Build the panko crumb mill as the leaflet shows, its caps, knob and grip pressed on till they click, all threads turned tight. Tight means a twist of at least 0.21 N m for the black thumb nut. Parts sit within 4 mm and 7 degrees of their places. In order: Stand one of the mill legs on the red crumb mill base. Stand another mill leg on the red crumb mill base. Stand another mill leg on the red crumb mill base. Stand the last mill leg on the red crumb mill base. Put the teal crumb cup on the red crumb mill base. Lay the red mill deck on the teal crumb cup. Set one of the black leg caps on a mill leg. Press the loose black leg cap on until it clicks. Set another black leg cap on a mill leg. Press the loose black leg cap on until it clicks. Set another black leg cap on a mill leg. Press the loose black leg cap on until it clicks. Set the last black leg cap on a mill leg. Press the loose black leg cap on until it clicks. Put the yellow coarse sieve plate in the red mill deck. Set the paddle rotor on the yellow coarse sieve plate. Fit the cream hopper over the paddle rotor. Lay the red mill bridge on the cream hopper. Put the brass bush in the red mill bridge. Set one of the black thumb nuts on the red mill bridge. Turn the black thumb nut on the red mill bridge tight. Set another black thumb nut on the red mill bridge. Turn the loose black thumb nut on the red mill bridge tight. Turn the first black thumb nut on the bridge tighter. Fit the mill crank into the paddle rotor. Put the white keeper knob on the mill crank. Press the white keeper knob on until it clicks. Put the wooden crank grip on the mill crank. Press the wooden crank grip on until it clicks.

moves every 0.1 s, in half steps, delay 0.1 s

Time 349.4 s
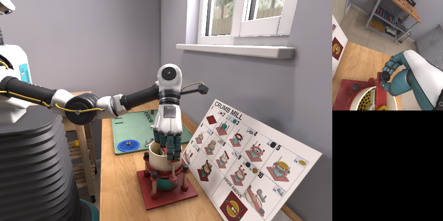C522 R509575355500600500496500400019t514529624i524564625m506562625r490543556l478541551e433552387

R496496502500492500500t500501500i500501500m500501500
R496496502500472500500t500498500i500503500m500503500
R498496501500442500500t500497500i500504500m500505500
R498496501500420500500i500503500
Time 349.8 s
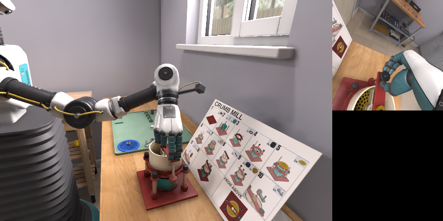C522 R509575355499600500518500402025t515527624i524567625m506565625r490543556l478541551e431559384

R496496500500406500500t500498500
R496496502500394500500
R496496502500390500500
R496496502500390500500m500501500r500499501l500499501
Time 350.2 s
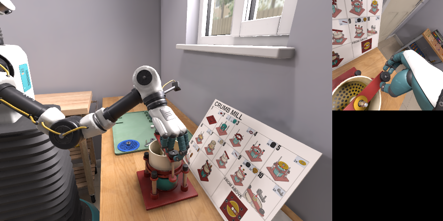C522 R509575355499600499578500438028t515525624i524569625m506568625r490543556l478541551e422571371

R496496502502390499500t500499500i500501500m500502500r500499502l501498503
R498494501502392499500r500498506l501498505
R498494501502390499500m501502500r500499504l500499503
R497496503502390499500l500500502
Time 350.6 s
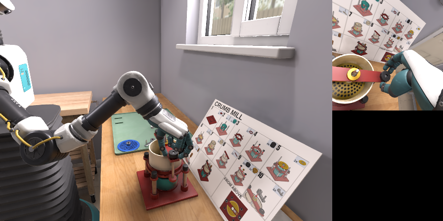C522 R509575355500600498599500511031t515524624i524570625m506570625r490541561l479539555e417568352

R496496502503394501500r500498503l500500502
R498494501503400501500
R498494501504412498500r500499503
R498496501502424499500r500500502l501500502
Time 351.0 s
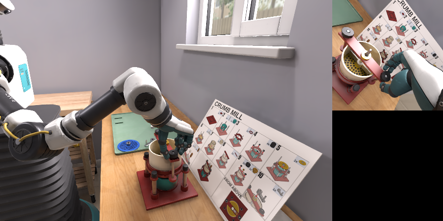C522 R509575355500600500569500573031t515524624i524570625m507570625r490539564l478539557e422558349

R496496502500450500500
Rr500501501
Rr500501501l500500501
R496496500500500500500r500501501l500500501
